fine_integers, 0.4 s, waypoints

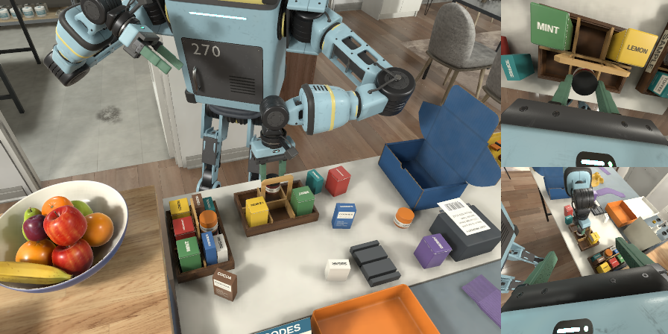R 351 -43 394, 8 81 -58, 91 18 38, 110. L 374 236 98, 11 6 -99, 52 -86 0, 44. Base. Camera 1069 342 786, -71 -18 -68, -25 97 1
35095,-4289,39391,-13767,-20463,-11145,11000,37443,23564,9816,-29897,-8311,-1958,4353,0,0,0

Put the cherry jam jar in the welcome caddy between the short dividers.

35097,-4320,39411,-13796,-20429,-11170,11000,38032,23846,6320,-29882,-8449,-2047,3331,6,-6,1
